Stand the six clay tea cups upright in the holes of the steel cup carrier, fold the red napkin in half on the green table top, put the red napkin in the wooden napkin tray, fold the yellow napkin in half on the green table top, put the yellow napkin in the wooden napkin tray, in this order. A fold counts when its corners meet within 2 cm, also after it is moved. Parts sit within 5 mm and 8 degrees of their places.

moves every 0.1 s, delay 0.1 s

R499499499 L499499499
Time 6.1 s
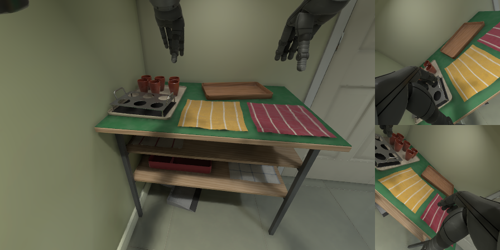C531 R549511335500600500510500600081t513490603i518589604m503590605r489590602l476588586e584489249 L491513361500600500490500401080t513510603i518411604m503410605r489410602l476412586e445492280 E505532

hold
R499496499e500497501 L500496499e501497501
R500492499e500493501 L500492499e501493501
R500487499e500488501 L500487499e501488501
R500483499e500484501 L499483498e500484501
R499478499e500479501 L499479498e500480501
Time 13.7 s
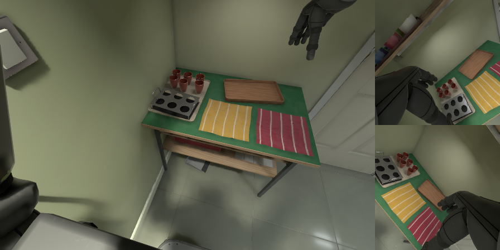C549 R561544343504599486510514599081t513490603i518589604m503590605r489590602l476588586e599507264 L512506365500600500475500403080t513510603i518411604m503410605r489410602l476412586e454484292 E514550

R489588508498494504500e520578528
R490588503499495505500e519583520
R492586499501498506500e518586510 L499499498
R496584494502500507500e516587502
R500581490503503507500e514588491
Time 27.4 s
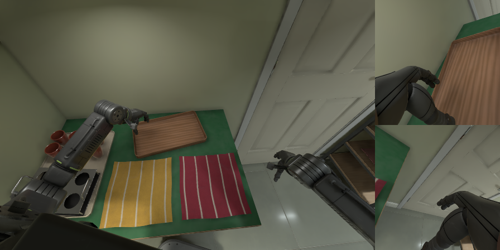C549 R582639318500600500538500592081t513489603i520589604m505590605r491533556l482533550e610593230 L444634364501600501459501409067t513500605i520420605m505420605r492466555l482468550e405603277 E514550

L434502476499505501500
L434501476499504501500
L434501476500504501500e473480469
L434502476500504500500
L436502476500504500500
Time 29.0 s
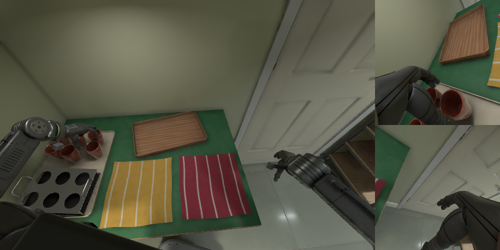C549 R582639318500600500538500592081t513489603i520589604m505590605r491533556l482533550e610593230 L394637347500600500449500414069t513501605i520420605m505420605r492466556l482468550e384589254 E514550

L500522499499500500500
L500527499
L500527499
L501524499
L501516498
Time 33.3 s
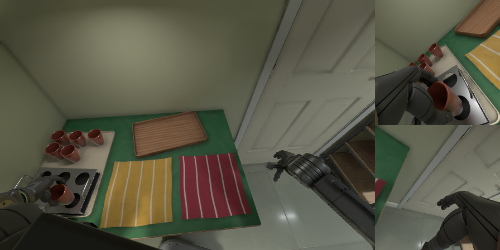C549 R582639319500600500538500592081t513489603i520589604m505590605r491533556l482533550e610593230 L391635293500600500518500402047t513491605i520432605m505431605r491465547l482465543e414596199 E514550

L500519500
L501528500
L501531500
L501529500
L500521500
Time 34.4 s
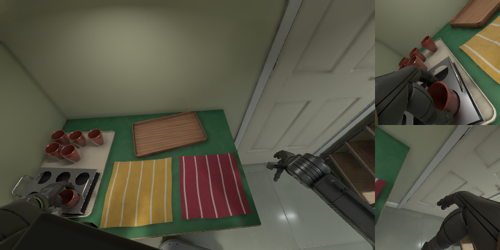C549 R582639319500600500538500592081t513489603i520589604m505590605r491533556l482533550e610593230 L391648294500600500518500402047t513491605i520432605m505431605r491465547l482465543e417600201 E514550

Lt500501500i500499500m500499500r500501500
Lt500501500i500499500m500499500r500501500
Lt500502500i500498500m500498500
Lt500502500i500497500m500498500
Lt500506500i500494500m500495500r500500501l500500501
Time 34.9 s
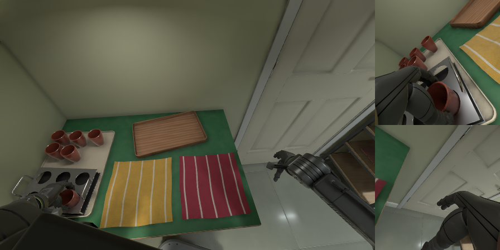C549 R582639319500600500538500592081t513489603i520589604m505590605r491533556l482533550e610593230 L391648294500600500518500402052t513494605i520429605m505428605r491465547l482465543e417600201 E514550

Lt500508500i500491500m500491500r500500503
Lr500501503l500501503
Lr500501506l501503504
Ll501502505
L500494499l500500503
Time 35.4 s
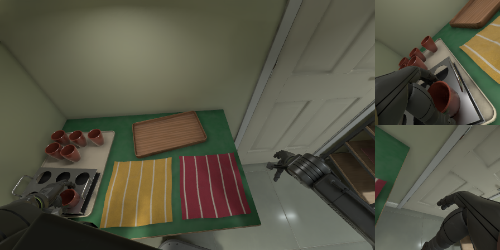C549 R582639319500600500538500592081t513489603i520589604m505590605r491533556l482533550e610593230 L391648294500600500518500402069t513502605i520420605m505420605r491467553l482468547e417600201 E514550

L500487500r500500502l500499502
L500475501l500500501
L498467504500499500500r500500501
L491468518500495500500l501500501
L484476534500491500500
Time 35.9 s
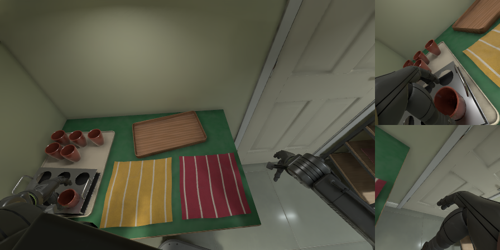C549 R582639319500600500538500592081t513489603i520589604m505590605r491533556l482533550e610593230 L391639296500600500519500402069t513502605i520420605m505420605r491467555l482467549e414598201 E514550

L477486548500488500500
L474494556500486500500
L472498560500485501500
L472499560501485501500
L472500560501485501500
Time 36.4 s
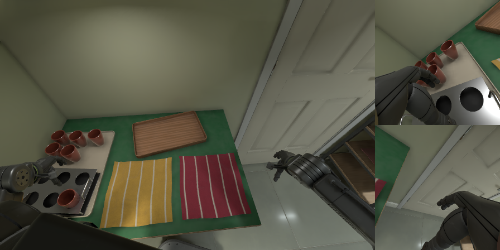C549 R582639318500600500538500592081t513489603i520589604m505590605r491533556l482533550e610593230 L381636317500600500537499407069t513502605i520420605m505420605r491466555l482467550e405606223 E514550

L472500559501485501500
L474500554501486501500
L478500548501487501500
L483500537500490501500
L488500526500493501500
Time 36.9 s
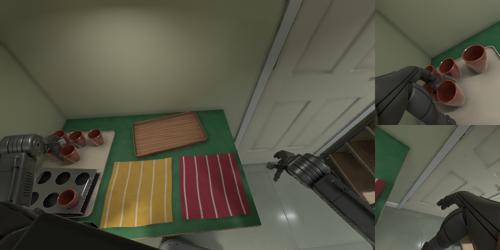C549 R582639318500600500538500592081t513489603i520589604m505590605r491533556l482533550e610593230 L371636337500600500553500415069t513502605i520420605m505420605r491466555l482467550e401608246 E514550

L493499515
hold
L499499502501499500500
hold
hold
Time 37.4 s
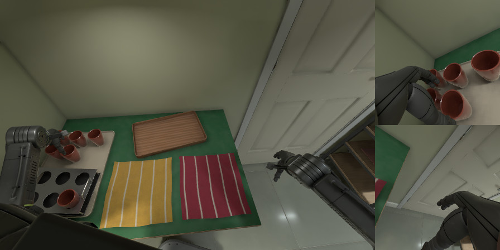C549 R582639318500600500538500592081t513489603i520589604m505590605r491533556l482533550e610593230 L369636342500600500556500417069t513502605i520420605m505420605r491466555l482467550e400607250 E514550

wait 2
L500506499
L501513499
L501523499
L501528499
L501528499
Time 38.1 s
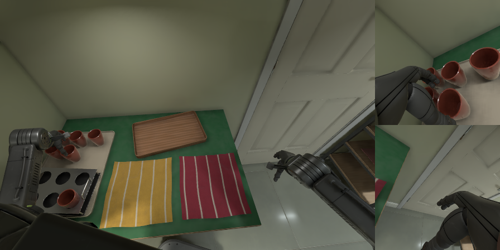C549 R582639318500600500538500592081t513489603i520589604m505590605r491533556l482533550e610593230 L370640342500600500556500417069t513502605i520420605m505420605r491466555l482467550e401608250 E514550

L501524499500500500500
L501515499
hold
hold
hold
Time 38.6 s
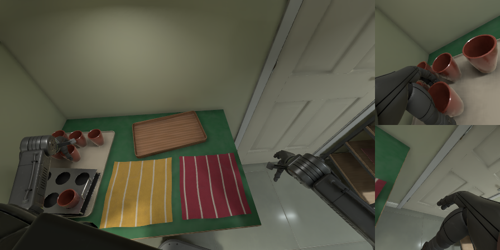C549 R582639318500600500538500592081t513489603i520589604m505590605r491533556l482533550e610593230 L370649342500600500556500417069t513502605i520420605m505420605r491466555l482467550e404610250 E514550

hold
Lt500495500i500506500m500505500
Lt500489500i500511500m500511500
Lt500489500i500512500m500512500
Lt500490500i500505500m500510500
Lt500501500i499500500
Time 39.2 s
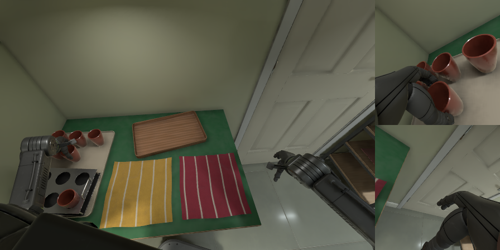C549 R582639318500600500538500592081t513489603i520589604m505590605r491533556l482533550e610593230 L370649342500600500556500417050t513493605i520430605m505430606r491466555l482467550e404610250 E514550

Lt500498500i500502500m500501499
Lt500492500i500504500m500502499r500500498l500500499
Lt500486499i500506500m500504499l500500498
L500496499r500500497
L500489499i499507499m500506499l501500498
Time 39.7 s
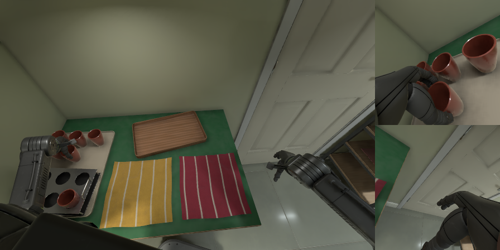C549 R582639318500600500538500592081t513489603i520589604m505590605r491533556l482533550e610593230 L370649342500600500556500417048t513492605i520431606m505431605r492466554l482467548e404610250 E514550

L500477498i499508499m500507499r500500498l501500498
L500463497r500500498
L500458485500502500500t501488499r500500498l500500498
L501464466500504500500e486489468
L502477447500506500500t501487499i500506500r500500498l500500498e487486447
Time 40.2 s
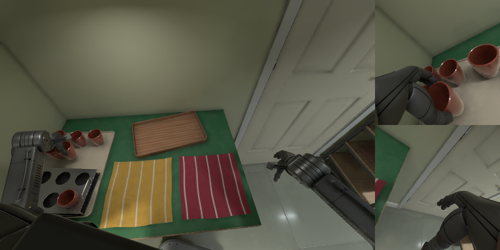C549 R582639318500600500538500592081t513489603i520589604m505590605r491533556l482533550e610593230 L370640341500600500556500417048t513492605i520432605m505431605r492467551l483467546e402608249 E514550

L503488434500508500500
L504495428499509500500
L503499425499509500500i499507499r500499498l500499499
L503501427499508500500
L502501432500507500500e525488440
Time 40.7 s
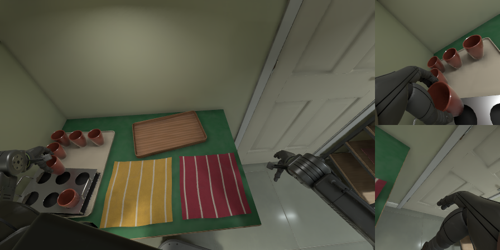C549 R582639318500600500538500592081t513489603i520589604m505590605r491533556l482533550e611593230 L371634314500600500546500411048t513492605i520432605m505431605r492466548l482466544e403603220 E514550

L502501442500506500500e524488451
L501501455500505500500e520490463
L501501469
L501501483499502499500
L500500492
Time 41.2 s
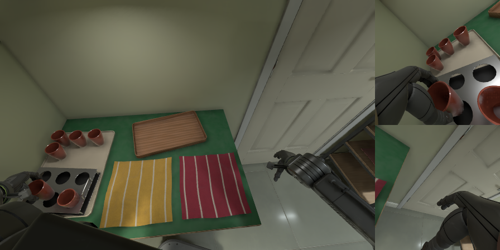C549 R582639319500600500538500592081t513489603i520589604m505590605r491533556l482533550e610593231 L371634295500600501540501408048t513492605i520432605m505431605r492466548l482466543e410599205 E514550

hold
hold
hold
L500506500
L500514500
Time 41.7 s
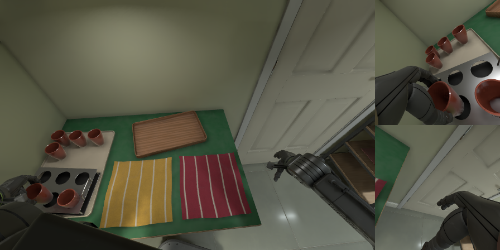C549 R582639319500600500538500592081t513489603i520589604m505590605r491533556l482533550e610593230 L371635294500600500539500408048t513492605i520432605m505431605r492466548l482466543e410598205 E514550

L500525501
L500531501
L500530501
L500525500
L500516500
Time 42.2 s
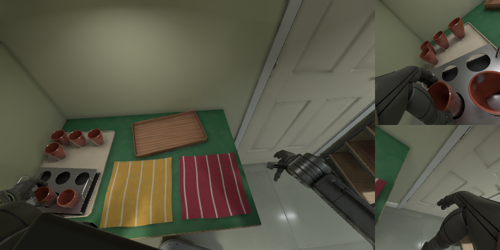C549 R582639318500600500538500592081t513489603i520589604m505590605r491533556l482533550e610593230 L371646295501600500539500408048t513492605i520432605m505432605r492466548l482466543e412602207 E514550

Lt502487499r500499500l500499499
hold
hold
hold
Lt501490499i499505500m500504499r500499499
Lt500497500i500502500m500501500r500499500
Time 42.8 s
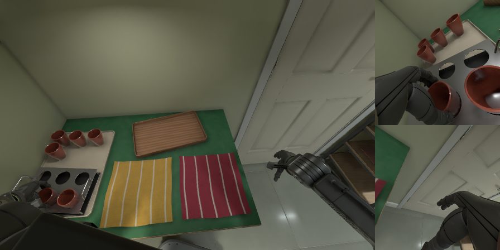C549 R582639319500600500538500592081t513489603i520589604m505590605r491533556l482533550e610593230 L371648295500600500539500408048t514492605i520432605m505432605r492465548l482465543e413602207 E514550

Lt500501500i500499500m500499500r500501500
Lt500501500i500499500m500499500r500501500
Lt500502500i500498500m500498500
Lt500502500i500498500m500497500
Lt500505500i500494500m500493500r500500501l500500501
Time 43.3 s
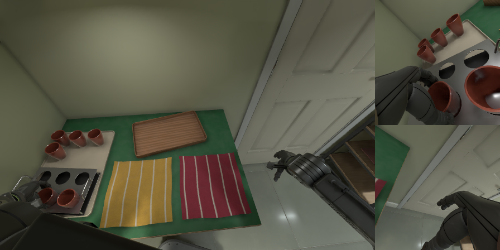C549 R582639319500600500538500592081t513489603i520589604m505590605r491533556l482533550e610593230 L371648295500600500539500408053t514495605i520429605m505429605r492465547l482465543e413602207 E514550

Lt499508500i500491500m500491500r500501503l500501503
Lt499506500r499499504l501503504
Lr500501505l500501503
L500499499
L500494499r500501504l500500501
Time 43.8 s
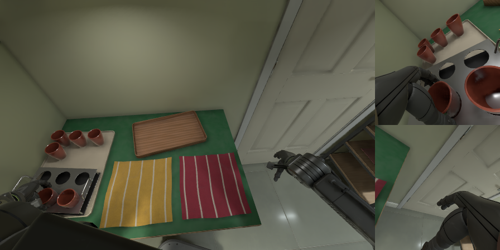C549 R582639319500600500538500592081t513489603i520589604m505590605r491533556l482533550e610593230 L371648295500600500539500408069t513502605i520420605m505420605r492466553l482467546e413602207 E514550

L500486499r500500502l500500501
L500474500l500500501
L498466504500499500500r500500501l500500501
L492468519500494500500l501501503
L486476536500489500500
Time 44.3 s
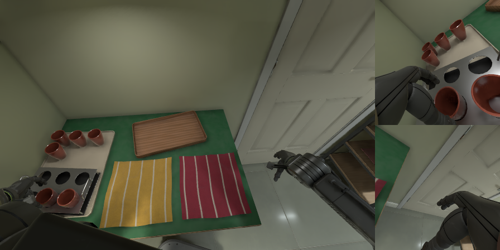C549 R582639319500600500538500592081t513489603i520589604m505590605r491533556l482533550e610593230 L371640296500600500540500408069t513502605i520420605m505420605r492467555l482467548e411600206 E514550

L480487551500485501500
L476494559500483501500
L475498562501482501500
L475499562501482501500
L475500562501481501500
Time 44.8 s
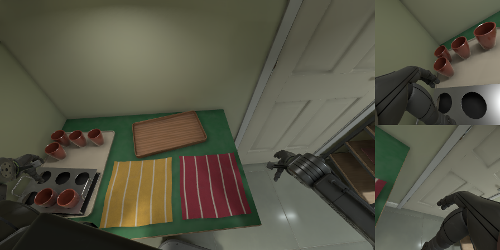C549 R582639318500600500538500592081t513489603i520589604m505590605r491533556l482533550e611593230 L362636318500600500560500420069t513502605i520420605m505420605r492467555l482468550e401606230 E514550

L476500561500482501500
L477500556500483501500
L480499549501485501500
L485499538501488501500
L489499527501492501500
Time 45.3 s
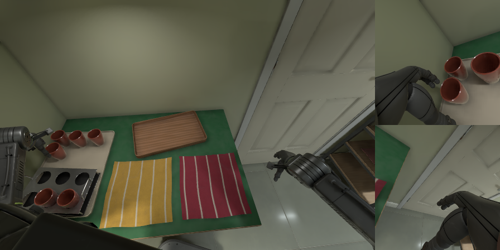C549 R582639318500600500538500592081t513489603i520589604m505590605r491533556l482533550e611593230 L354636338500600500575500434069t513502605i520420605m505420605r492467555l482468550e398605251 E514550

L494499516
hold
L499499502500499500500
hold
hold
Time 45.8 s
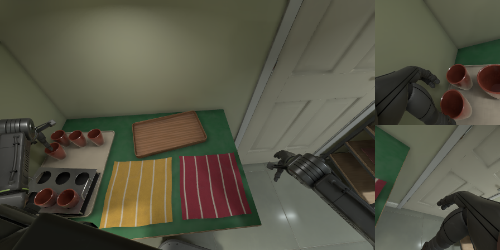C549 R582639318500600500538500592081t513489603i520589604m505590605r491533556l482533550e611593230 L352636344500600500579500438069t513502605i520420605m505420605r492467555l482468550e397603260 E514550

hold
L501506499
L502514500
L502523500
L502528500501500500500
L501528500
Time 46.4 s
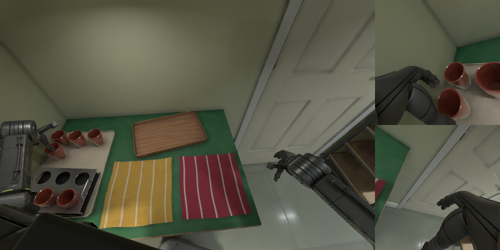C549 R582639318500600500538500592081t513489603i520589604m505590605r491533556l482533550e611593230 L352641345500600500579500439069t513502605i520420605m505420605r492467555l482468550e399605260 E514550

L501524499
L501515499
hold
L500502499
hold
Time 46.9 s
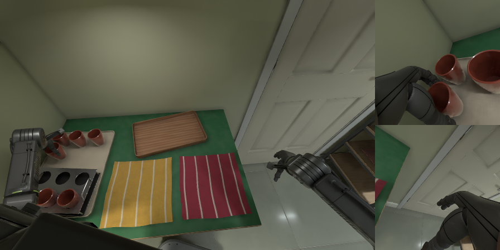C549 R582639318500600500538500592081t513489603i520589604m505590605r491533556l482533550e611593230 L352648345500600500579500439069t513502605i520420605m505420605r492467555l482468550e401606261 E514550

hold
hold
Lt500498500i500503500m500503500
Lt500492500i500509500m500508500
Lt500489500i500512500m500512500
Lt500489500i500511500m500511500
